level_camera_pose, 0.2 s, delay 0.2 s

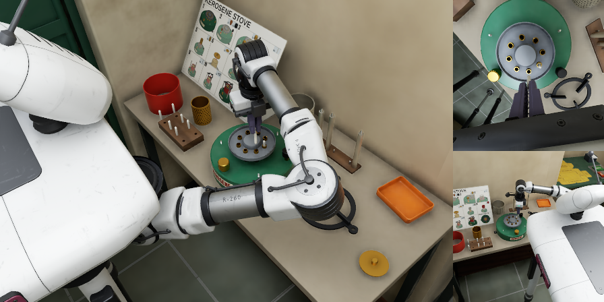R 14 781 807, 0 100 0, 95 0 30, 4. Base. Camera 1773, -6 73 68, 100 8 0
R503695452500600500595500530004 B500500500

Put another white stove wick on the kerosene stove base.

R504702452500600500595500530006
